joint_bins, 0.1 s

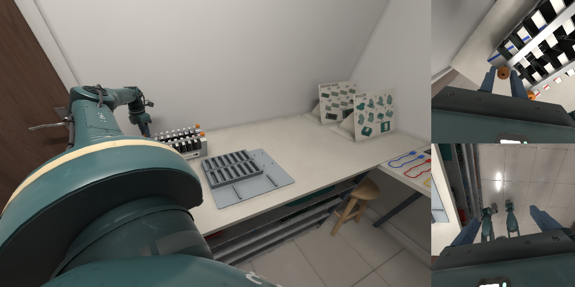R joints 114 37 -90 107 -68 98 -108, 398 -124 313, 0 0 -100, 0 -100 0, 110. L joints 40 99 -70 40 -62 77 -44, 161 806 134, 0 0 -100, 30 -95 0, 31. Torso joints 394. Base. Head 54 36. Camera 81 71 538, 48 65 -59, 81 -59 0

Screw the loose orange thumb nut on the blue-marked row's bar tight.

128 128 128 128 128 128 128 255 124 128 130 128 129 127 168 72 128 128 128 128 128 128
